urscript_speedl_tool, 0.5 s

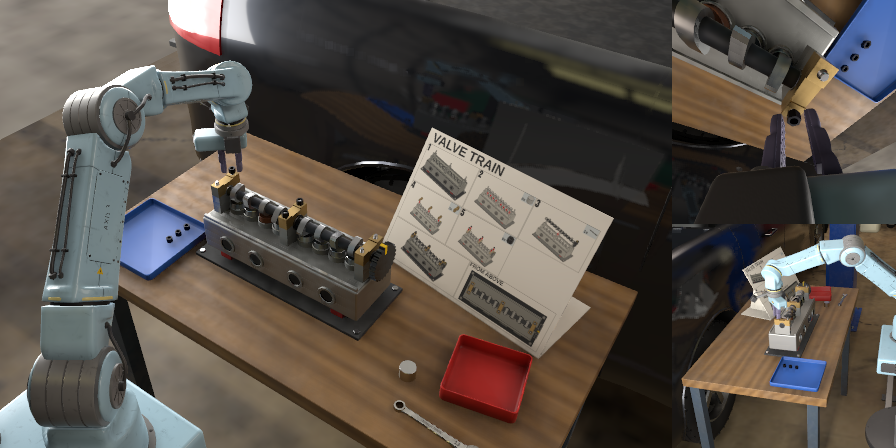R -216 834 1195, 1 100 0, -99 1 -11, 21. Base. Camera 1030, 0 64 77, 100 0 0

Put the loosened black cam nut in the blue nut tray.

speedl(in_tool([0.004, 0.008, 0.000, 0.00, 0.00, 0.74]), a=5)
rq_move(180)
set_base([0.000, 0.000, 0.000])
